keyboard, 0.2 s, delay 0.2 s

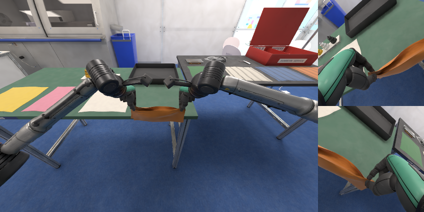R 100 315 349, -6 100 0, -4 0 100, 0, tips 16 39 124, 16 53 124, 6 45 63, -10 43 56, -22 41 51. L -110 309 344, 6 100 0, 1 0 -100, 0, tips 16 -40 123, 16 -55 124, 6 -45 63, -10 -43 56, -22 -42 51. Base. Head 0 28. Camera 394, 0 66 75, 100 0 0

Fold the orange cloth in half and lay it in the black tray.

R> a1 f13 w15 L> f15 w11
